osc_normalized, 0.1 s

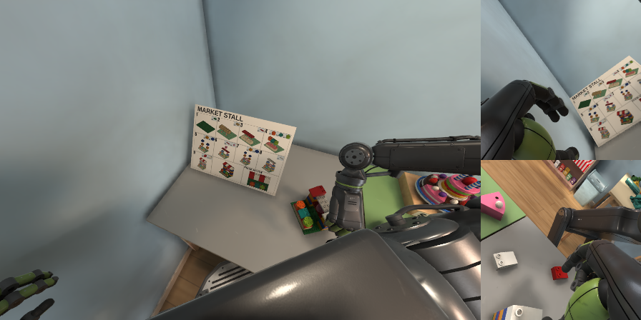R 142 -344 143, -1 1 -100, -89 45 1, 44, tips 15 6 121, 15 86 121, 6 44 74, -10 41 66, -21 39 60. L 198 302 271, 55 -54 -64, -45 46 -77, 42, tips 15 -18 124, 24 -76 126, 6 -75 125, -10 -40 66, -21 -39 59. Base. Head -19 51. Camera 91 -25 636, 60 -21 -77, -32 -95 0

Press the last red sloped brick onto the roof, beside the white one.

[-0.061, 0.087, -0.061, 0.003, -0.003, -0.196, 0.35, 0.001, 0.017, 0.029, -0.005, 0.011, 0.064, 0.000, 0.000, 0.000, 0.000, 0.000, 0.000, 0.000, 0.000, 0.000, 0.000, 0.000, 0.000, 0.000, 0.000, 0.000, 0.11, 0.000, 0.000, 0.000, 0.000, 0.000, 0.000, 0.000, 0.000, 0.000, 0.000, 0.000, 0.000, 0.000, 0.000, 0.000, 0.000, 0.000, 0.000, 0.000, 0.000]
